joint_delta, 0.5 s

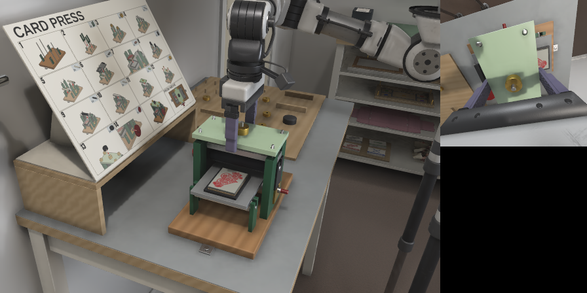R joints 1 102 -83 98 -77 95 -80, 575 390 173, 0 0 -100, 3 100 0, 96. Torso joints 618. Base. Camera 357 1095 550, 30 -82 -48, -93 -37 4

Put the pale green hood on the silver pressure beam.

R505500501504501501500486 B500500500
